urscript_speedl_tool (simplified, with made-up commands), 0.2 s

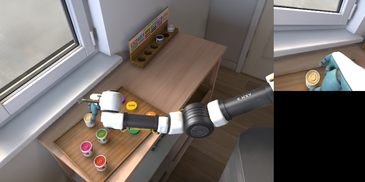R -263 771 590, -44 89 -10, -24 -1 97, 42, tips 15 8 124, 15 86 126, 6 43 74, -10 40 66, -22 40 59. Base. Camera 848, -6 74 68, 100 8 0

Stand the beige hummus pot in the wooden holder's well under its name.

speedl(in_tool([0.003, -0.005, 0.000, 0.00, 0.00, 0.00]), a=5)
rq_move(144)
set_thumb([0.000, 0.000, 0.000])
set_index([0.000, 0.000, 0.000])
set_middle([0.000, 0.000, 0.000])
set_ring([0.000, 0.000, 0.000])
set_little([0.000, 0.000, 0.000])
set_base([0.053, 0.086, -0.05])
